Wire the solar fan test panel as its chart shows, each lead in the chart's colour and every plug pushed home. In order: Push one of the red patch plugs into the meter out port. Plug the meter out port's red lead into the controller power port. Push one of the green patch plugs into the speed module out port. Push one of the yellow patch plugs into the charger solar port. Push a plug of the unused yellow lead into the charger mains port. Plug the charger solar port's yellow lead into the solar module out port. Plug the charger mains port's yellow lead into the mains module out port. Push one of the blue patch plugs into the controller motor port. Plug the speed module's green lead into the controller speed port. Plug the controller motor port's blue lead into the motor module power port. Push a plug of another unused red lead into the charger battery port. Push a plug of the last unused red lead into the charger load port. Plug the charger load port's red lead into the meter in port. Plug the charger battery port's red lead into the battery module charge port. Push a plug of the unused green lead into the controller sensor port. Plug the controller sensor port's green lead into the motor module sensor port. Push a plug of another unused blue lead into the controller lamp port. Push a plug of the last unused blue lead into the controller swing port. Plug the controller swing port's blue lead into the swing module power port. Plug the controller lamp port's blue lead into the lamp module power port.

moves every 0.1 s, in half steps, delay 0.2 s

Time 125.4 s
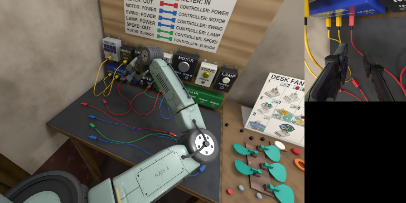C543 R474602401452576543575561476026e540591302

R467498403495438475500e496486505
R456496403500436475500e496484507
R446500407502434473500e491482516
R434504417504434474500e482478530
R422508430508434475500e474478542
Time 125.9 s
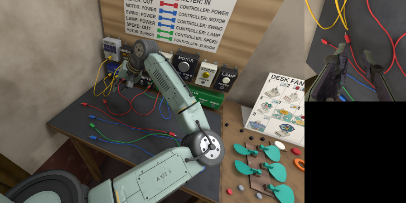C543 R467600376454587517588544518026e541587299

R409514456510434476500e459476562
R404518485513436479500e442482580
R405522515514438482500e432486585
R407526533518438483500e425488583
R419534543519442487500e431498568
